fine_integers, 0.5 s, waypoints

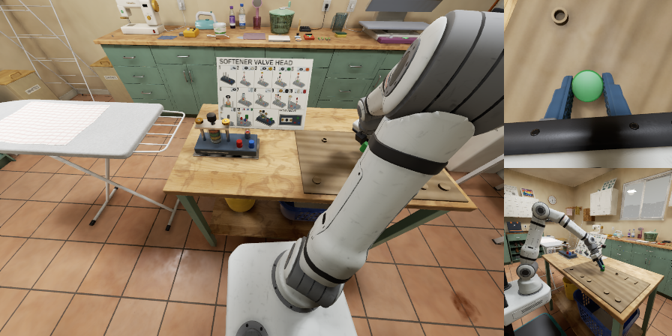R 476 -340 63, 17 -47 -87, -94 -35 1, 33. Base. Camera 0 146 527, 63 -3 -77, -5 -100 0
47568,-33982,6310,22840,-15756,6081,3264,0,0,0

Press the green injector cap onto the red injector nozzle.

50212,-15196,9038,27298,-9031,7360,0,3,2,-1
